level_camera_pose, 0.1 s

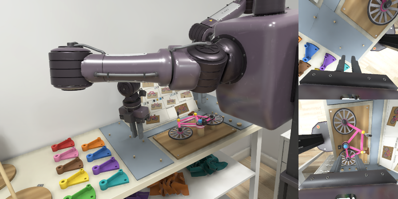R 176 389 906, 0 100 0, -48 0 88, 41. L -104 446 752, 0 100 0, 85 0 -52, 19. Base. Camera 1376, -5 37 93, 99 13 0
R544597477500600500452500588041 L474612438500600500585500448019 B500500500

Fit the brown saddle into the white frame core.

done
